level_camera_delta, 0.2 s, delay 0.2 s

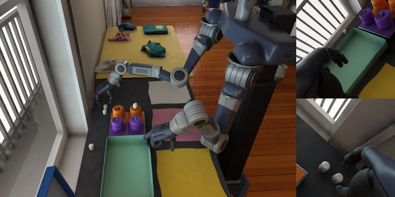R -243 807 1042, 0 100 0, -98 0 -20, 40, tips 15 19 124, 24 75 125, 6 74 125, -10 40 66, -21 40 59. L 50 695 623, 0 100 0, 96 0 -29, 75, tips 14 -2 124, 24 -91 126, 6 -92 125, -10 -40 66, -21 -39 60. Base. Camera 848, 0 60 80, 100 0 0

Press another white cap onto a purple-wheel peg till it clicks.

R500521500500500500501t500499500m500500500r500500500l500500500 L500500500500500500499t500500500i500500500m500500500r500500500l500499500 B500500500
